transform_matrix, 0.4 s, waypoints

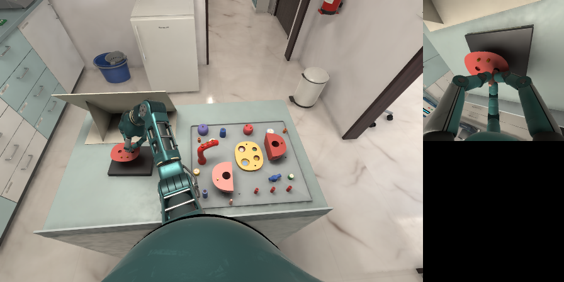R 571 270 978, -13 36 -92, -69 -71 -18, 8, tips 0 -13 152, 9 5 151, -12 7 152. Base. Head -5 54. Camera 103 -6 1632, 58 -5 -81, -9 -100 0
matrix: 0.716 -0.686 -0.133 0.571 -0.609 -0.706 0.362 0.270 -0.342 -0.178 -0.923 0.978; gripper: 0.008; thumb: 0.000 -0.013 0.152; index: 0.009 0.005 0.151; middle: -0.012 0.007 0.152
base: 0.000 0.000 0.000
head: -0.086 0.951

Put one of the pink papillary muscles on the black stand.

matrix: 0.717 -0.685 -0.129 0.570 -0.617 -0.710 0.339 0.270 -0.324 -0.164 -0.932 0.978; gripper: 0.000; thumb: 0.000 -0.007 0.150; index: 0.008 0.004 0.151; middle: -0.006 0.000 0.148
head: -0.083 0.951
